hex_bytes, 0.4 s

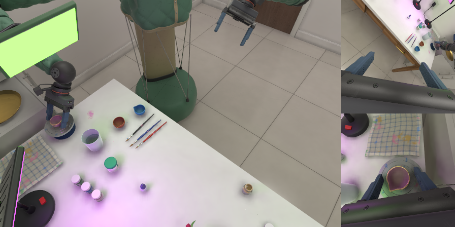R -503 726 507, -32 76 -56, -87 0 49, 74. L 215 531 767, -47 62 -63, -88 -40 26, 110. Camera 796, -3 81 59, 100 4 0

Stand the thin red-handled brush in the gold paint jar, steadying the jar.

7E76DE56B8187BA7EBB127FD8037F6800800800000
